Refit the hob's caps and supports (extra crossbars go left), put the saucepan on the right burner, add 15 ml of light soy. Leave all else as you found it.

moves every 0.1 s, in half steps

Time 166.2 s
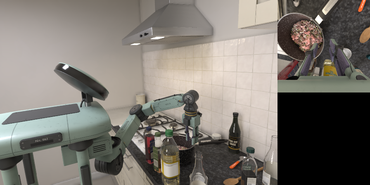C511 R566617480503600509558506419036e494588522

R497530501e492510510
R496556505e488524519
R495560507e490530520
R498552506e494526515
R499546502e495524513
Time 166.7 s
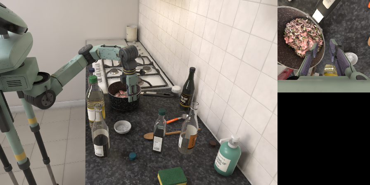C531 R493641472505600508543506410036e428605528

R500542500e498520510
R500536500
R500526500
R500512500
hold
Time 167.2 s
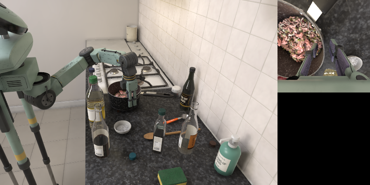C531 R493648472505600508543506410036e428609530

hold
R500500500498500500464
hold
hold
hold
hold
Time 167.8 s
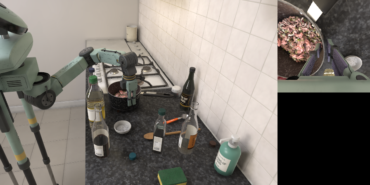C531 R493648472505600507543505410013e428609530

hold
hold
hold
hold
hold
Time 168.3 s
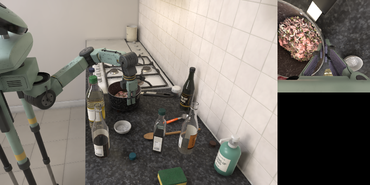C531 R493648472504600509542506410004e429609530

hold
hold
R500472502499498496500
R501444506
R499430524500502498500e484468499
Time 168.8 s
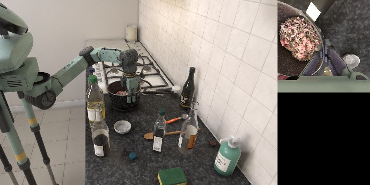C531 R493643473505600506543504410003e428607530

R498428547504508501500e477468503
R499450573504512499500e470488516
R501474592504514499500e454488523
R505490599504514501500e451482520
R509492600506514501500e460490516
